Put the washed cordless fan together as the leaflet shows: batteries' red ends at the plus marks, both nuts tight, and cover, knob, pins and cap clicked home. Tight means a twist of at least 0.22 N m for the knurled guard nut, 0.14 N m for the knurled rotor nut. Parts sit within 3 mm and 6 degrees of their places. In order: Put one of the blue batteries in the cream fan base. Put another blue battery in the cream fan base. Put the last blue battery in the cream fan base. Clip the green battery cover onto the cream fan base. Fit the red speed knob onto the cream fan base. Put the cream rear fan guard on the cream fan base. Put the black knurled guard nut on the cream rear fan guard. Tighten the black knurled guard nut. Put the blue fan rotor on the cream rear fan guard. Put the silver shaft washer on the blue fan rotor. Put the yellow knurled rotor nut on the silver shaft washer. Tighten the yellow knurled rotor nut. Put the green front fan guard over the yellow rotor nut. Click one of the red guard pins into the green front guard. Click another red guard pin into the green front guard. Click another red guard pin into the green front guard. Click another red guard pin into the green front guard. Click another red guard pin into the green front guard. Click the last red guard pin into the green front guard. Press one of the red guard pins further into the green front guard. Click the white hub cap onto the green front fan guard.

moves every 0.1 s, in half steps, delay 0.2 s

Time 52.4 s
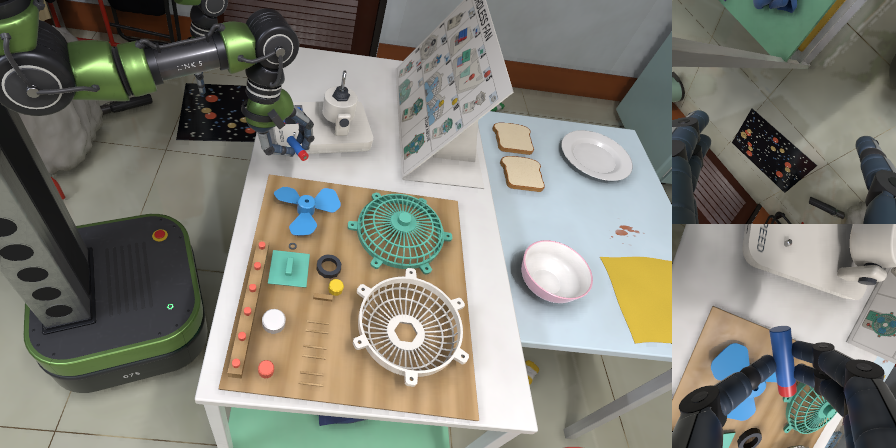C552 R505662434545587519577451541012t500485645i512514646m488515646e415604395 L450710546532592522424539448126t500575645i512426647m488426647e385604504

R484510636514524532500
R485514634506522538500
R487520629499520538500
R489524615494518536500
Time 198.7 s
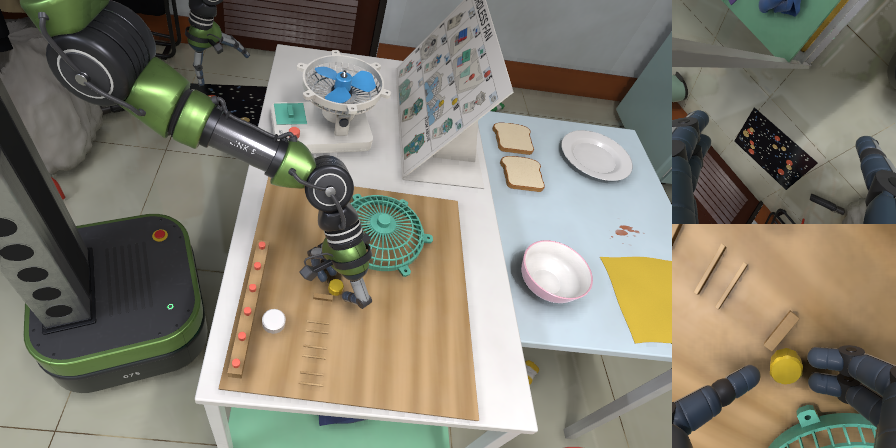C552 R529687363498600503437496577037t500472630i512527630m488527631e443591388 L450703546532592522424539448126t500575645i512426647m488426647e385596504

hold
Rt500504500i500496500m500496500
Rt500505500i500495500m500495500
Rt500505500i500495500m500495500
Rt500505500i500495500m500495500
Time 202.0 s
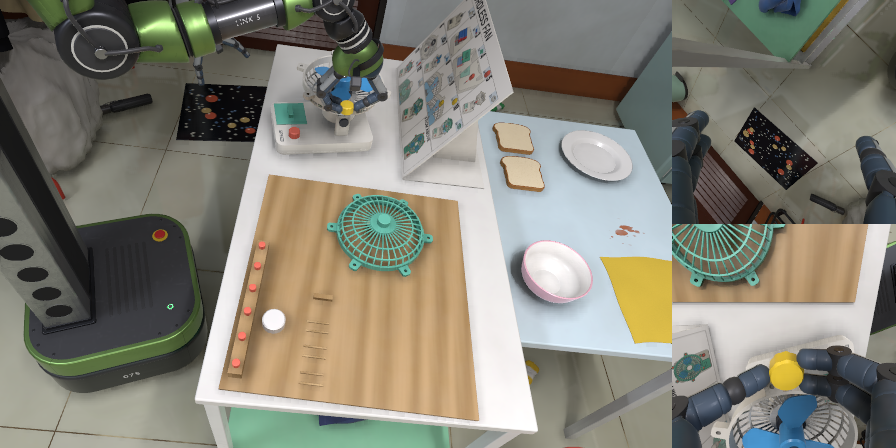C552 R529644445497600500400497492020t500481629i512518630m488519630e437593406 L450703546532592522424539448126t500575645i512426647m488426647e385596504

R498486614501472498500
R497502592501478498500i500498500
R498514571503484499500
R497524544502492501500
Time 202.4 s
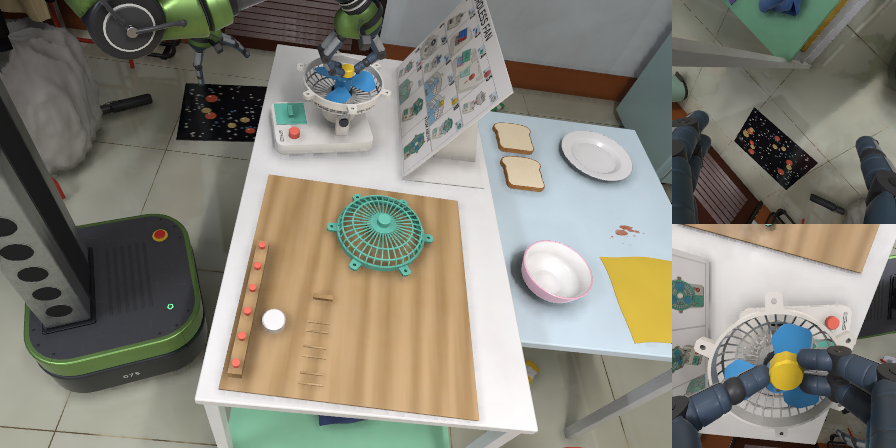C552 R530640466497600499404497473020t500481629i512518630m488519630e443589415 L450703546532592522424538448126t500575645i512426647m488426647e385596504

R498528523
R498520506t500502499
hold
Rm500498499
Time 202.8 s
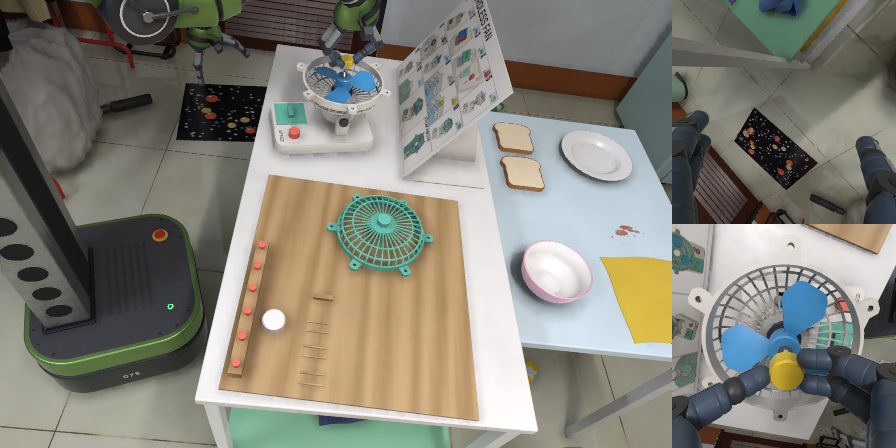C552 R530644474497600499405496468020t500481629i512518630m488519630e445588418 L450703546532592522424539448126t500575645i512426647m488426647e385596504

hold
Ri500499499
hold
hold
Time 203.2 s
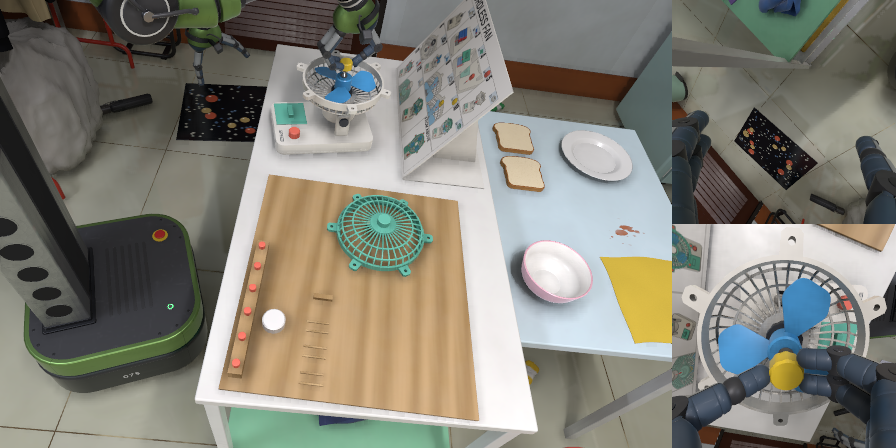C552 R529645474497600499405497468020t500481629i512518630m488519630e444588417 L450703546532592522424539448126t500575645i512426647m488426647e385596504

Ri500498499
R499500497m500497499
Rt500503499
hold
R499498497
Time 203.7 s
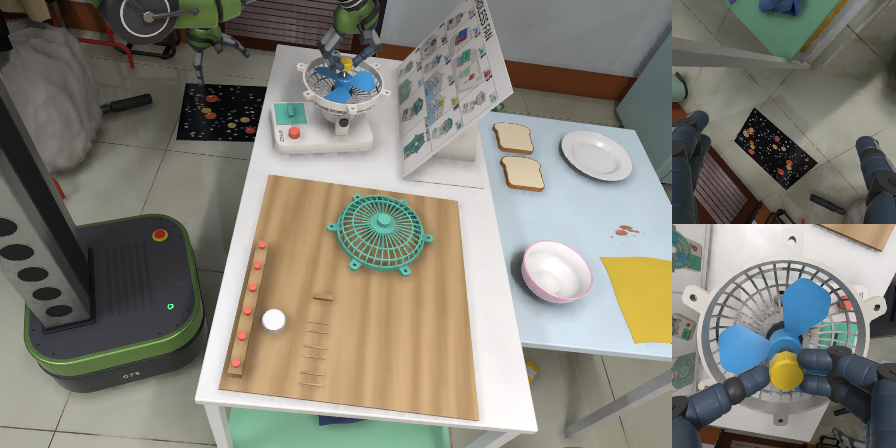C552 R529645474497600499405497468020t500481629i512519630m488519630e444588417 L450703546532592522424539448126t500575645i512426647m488426647e385596504

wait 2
R497504497
R497510497
R497512497
R498512499
R498512499t500502500
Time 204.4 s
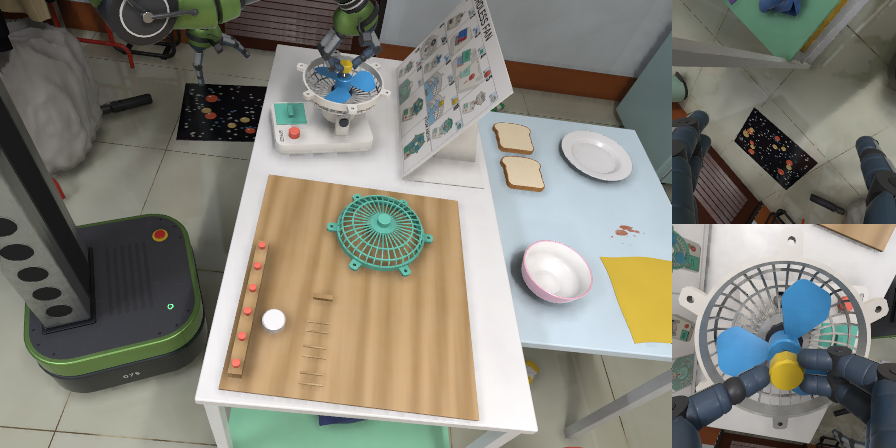C552 R529646473497600499405497468020t500481629i512519630m488519631e444588417 L450703546532592522424539448126t500575645i512426647m488426647e385596504

R498512499
Rt500502499
hold
Ri500499500m500498499
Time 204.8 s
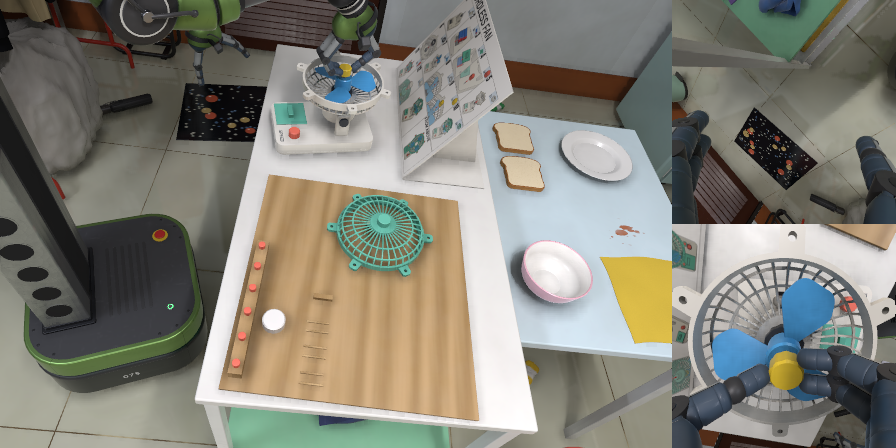C552 R529648474497600499405497468020t500481629i512518630m488519631e444588417 L450703546532592522424538448126t500575645i512426647m488426647e385596504

Rt500501499
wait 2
R499500497500504500500t500502499
R499498497500514500500
R499498497500532500500
R499498497500554500500
R497498497500586500500
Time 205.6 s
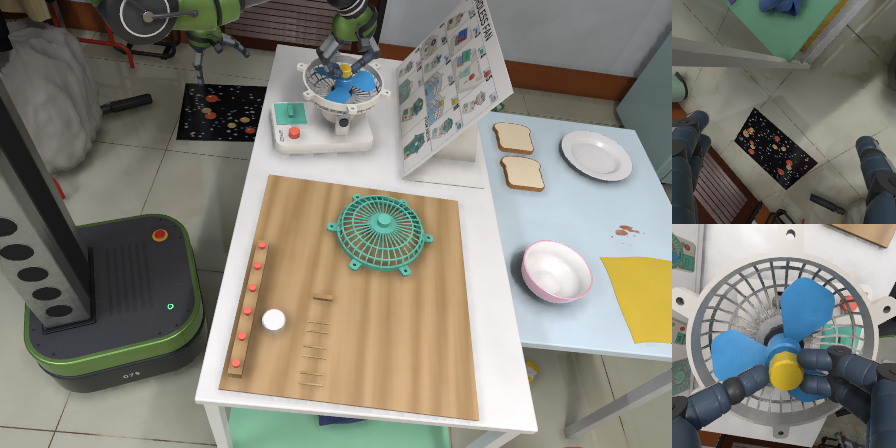C552 R529648473496600499404496472021t500481629i512518630m488519630e445588418 L450703546532592522424539448126t500575645i512426647m488426647e385596504

R498498495500614500500
R498498495499632497500t500503499
R497498497499638497500
R497498497499640497500m500497499
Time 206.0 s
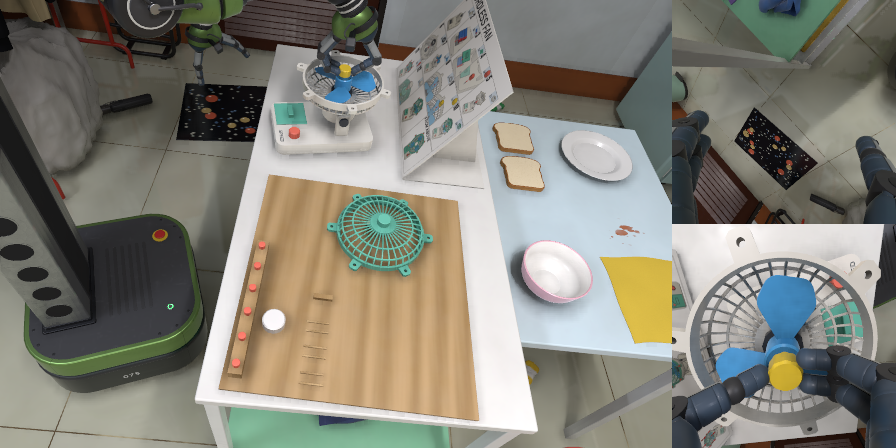C552 R529649473496600502403495523021t500481629i512518630m488519630e448585423 L450703546532592522424538448126t500575645i512426647m488426647e385596504

R497498497501640498500i500499500
R497498497501640498500t500503499
R497496497500640500500
R497496497500640500500
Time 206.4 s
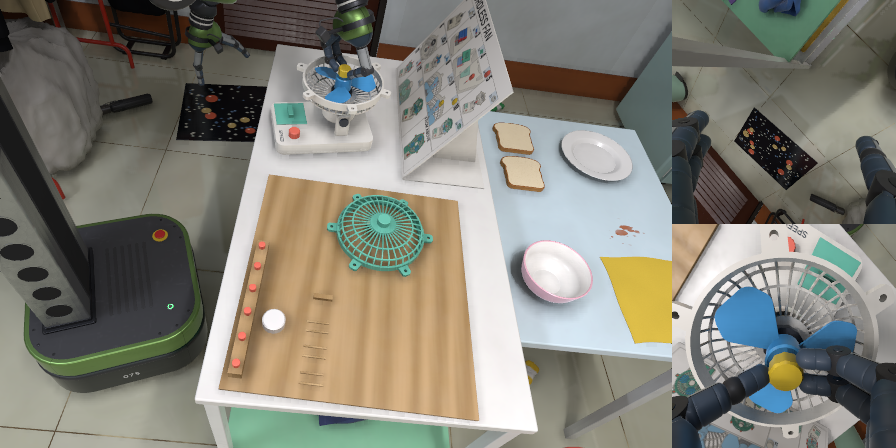C552 R529649473499600504451496587020t500481629i512518630m488518630e457576432 L450703546532592522424538448126t500575645i512426647m488426647e385596504

R496496499502640501500m500498499
R496498499502640501500
R496496499502638501500t500502499
R496496499501638503500
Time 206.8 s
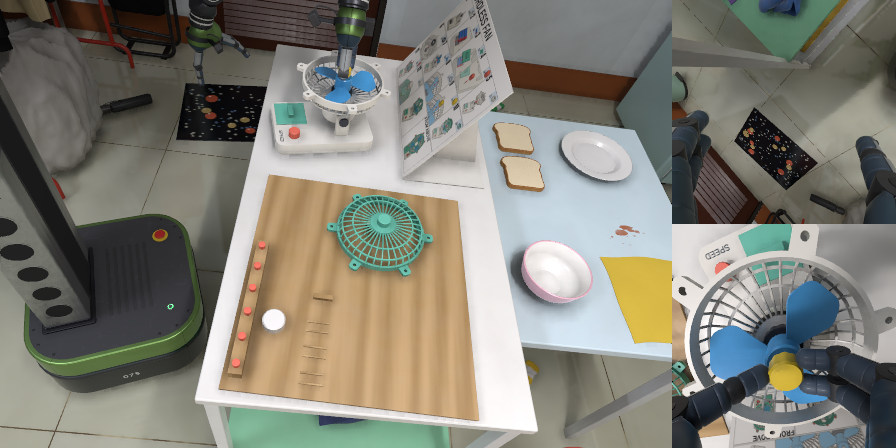C552 R529649473503600505531495595020t500481629i512518630m488518630e468565437 L450703546532592522424539448126t500575645i512426647m488426647e385596504

R496496499503640503500
R496498499503640503500
R498498499504640501500
R498498499501640503500
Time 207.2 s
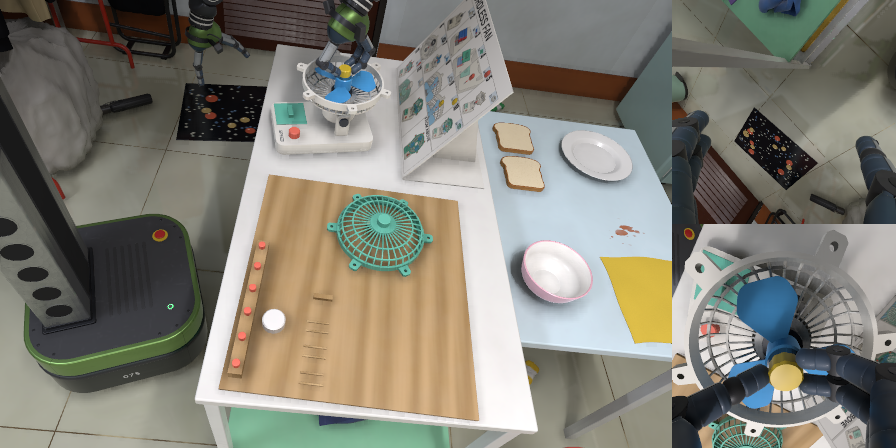C552 R529649474505600502591494542020t500481629i512518630m488518630e474560434 L450703546532592522424539448126t500575645i512426647m488426647e385596504

R498498499501640503500
R498498499501640503500t500503499
R498498499502640501500
R498498499502640501500
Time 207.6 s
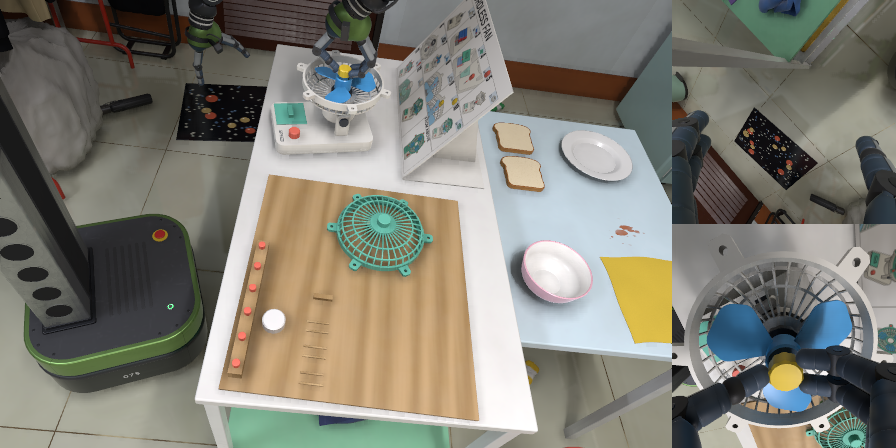C552 R529649474505600498592495462020t500481629i512518630m488519630e469571425 L450703546532592522424539448126t500575645i512426647m488426647e385596504

R498498499502640501500
R501498498502640501500
R499498497503640499500
R499498497503640499500t500502499
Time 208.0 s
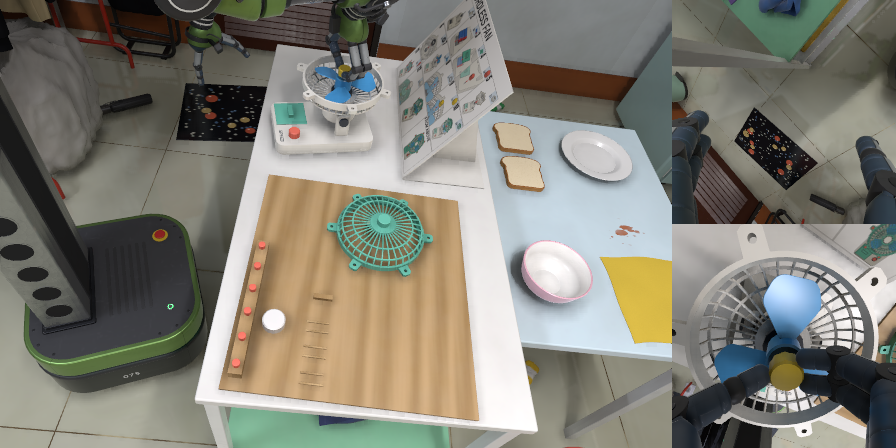C552 R529649474501600495534495406020t500481629i512518630m488519630e457582418 L450703546532592522424539448126t500575645i512426647m488426647e385596504

R499498497503636497500
R501498498503614497500m500498500
R501498498501588496500
R498498499501556498500
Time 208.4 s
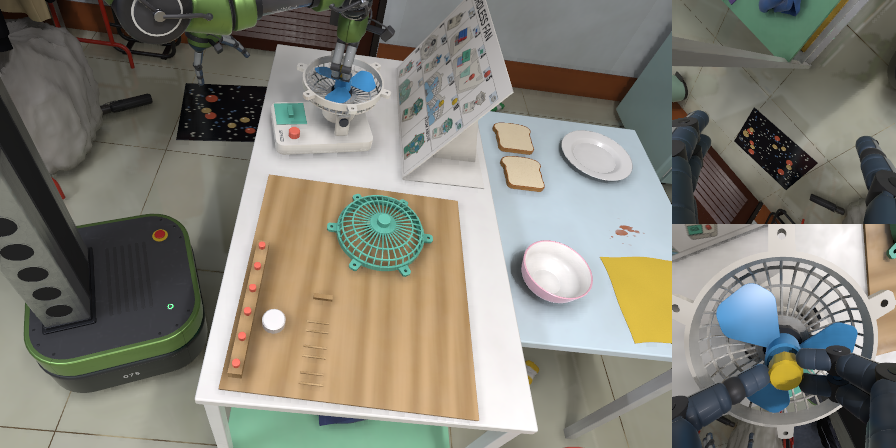C552 R529649474498600496455496411020t500481629i512518630m488519630e447587415 L450703546532592522424538448126t500575645i512426647m488426647e385596504

R498498499501534498500m500498499
R498498499500518500500
hold
hold
